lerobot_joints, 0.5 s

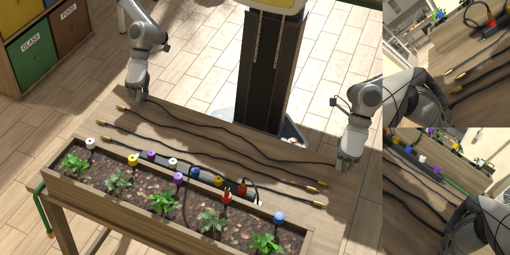R joints 9 63 -49 128 10 -53 68, 487 -275 23, 4 11 -99, 99 13 5, 0, tips 18 41 121, 19 62 122, 7 47 72, -11 44 64. L joints 4 75 -43 124 13 -51 77, 493 407 33, 3 -3 -100, -99 -12 -2, 0, tips 18 -40 121, 19 -62 122, 7 -47 72, -11 -44 63. Torso joints 744. Base. Camera 1452 369 1097, -62 -29 -72, -43 90 1
{"right_j1.pos": 8.9, "right_j2.pos": 63.4, "right_j3.pos": -49.4, "right_j4.pos": 128.0, "right_j5.pos": 10.1, "right_j6.pos": -53.4, "right_j7.pos": 67.5, "right_grip.pos": 0, "right_thumb_x.pos": 18.2, "right_thumb_y.pos": 41.0, "right_thumb_z.pos": 121.2, "right_index_x.pos": 19.4, "right_index_y.pos": 62.0, "right_index_z.pos": 122.2, "right_middle_x.pos": 6.9, "right_middle_y.pos": 47.0, "right_middle_z.pos": 72.1, "right_ring_x.pos": -10.9, "right_ring_y.pos": 44.2, "right_ring_z.pos": 63.6, "left_j1.pos": 4.0, "left_j2.pos": 74.9, "left_j3.pos": -43.2, "left_j4.pos": 123.7, "left_j5.pos": 13.4, "left_j6.pos": -50.5, "left_j7.pos": 77.2, "left_grip.pos": 0, "left_thumb_x.pos": 18.1, "left_thumb_y.pos": -40.4, "left_thumb_z.pos": 121.0, "left_index_x.pos": 19.2, "left_index_y.pos": -61.5, "left_index_z.pos": 121.7, "left_middle_x.pos": 7.1, "left_middle_y.pos": -47.2, "left_middle_z.pos": 71.5, "left_ring_x.pos": -11.1, "left_ring_y.pos": -44.3, "left_ring_z.pos": 63.5, "t1.pos": 743.9, "forward.pos": 0.0, "left.pos": 0.0, "turn_left.pos": 0.0}

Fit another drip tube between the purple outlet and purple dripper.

{"right_j1.pos": 15.3, "right_j2.pos": 79.9, "right_j3.pos": -57.9, "right_j4.pos": 123.9, "right_j5.pos": 37.9, "right_j6.pos": -2.0, "right_j7.pos": 53.4, "right_grip.pos": 0, "right_thumb_x.pos": 21.9, "right_thumb_y.pos": 72.9, "right_thumb_z.pos": 102.5, "right_index_x.pos": 26.0, "right_index_y.pos": 31.3, "right_index_z.pos": 99.5, "right_middle_x.pos": 6.9, "right_middle_y.pos": 48.0, "right_middle_z.pos": 68.2, "right_ring_x.pos": -10.9, "right_ring_y.pos": 47.0, "right_ring_z.pos": 60.4, "left_j1.pos": 13.4, "left_j2.pos": 71.5, "left_j3.pos": -36.6, "left_j4.pos": 130.5, "left_j5.pos": 28.8, "left_j6.pos": -64.7, "left_j7.pos": 89.8, "left_grip.pos": 0, "left_thumb_x.pos": 21.8, "left_thumb_y.pos": -72.1, "left_thumb_z.pos": 102.8, "left_index_x.pos": 26.2, "left_index_y.pos": -32.2, "left_index_z.pos": 100.6, "left_middle_x.pos": 7.1, "left_middle_y.pos": -47.7, "left_middle_z.pos": 68.5, "left_ring_x.pos": -11.1, "left_ring_y.pos": -46.4, "left_ring_z.pos": 60.1, "t1.pos": 743.9, "forward.pos": -0.1, "left.pos": 0.0, "turn_left.pos": 0.0}
